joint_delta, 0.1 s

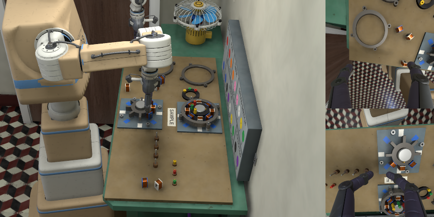R joints 95 7 -111 103 -68 1 111, 329 -99 955, -2 0 -100, 28 96 0, 29, tips 0 -23 145, 0 23 146. L joints 108 37 -122 120 -65 2 -101, 336 268 988, 0 0 -100, 0 -100 0, 126, tips 0 75 146, 0 -74 147. Torso joints 605. Base. Camera 134 -1333 2049, 15 73 -66, 98 -17 3

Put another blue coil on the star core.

R499489500484499507496501t500501500i500500500 L498508496491503502484500 B484476474
